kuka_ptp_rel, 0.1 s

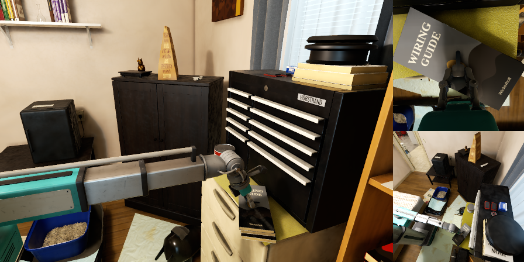R joints 91 136 155 1 -64 -1, 32 -857 54, 0 -44 -90, -100 0 0, 22. Torso joints 579. Camera -549 -442 583, 88 -32 -35, -34 -94 0

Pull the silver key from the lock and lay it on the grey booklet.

GRIP(36.1)
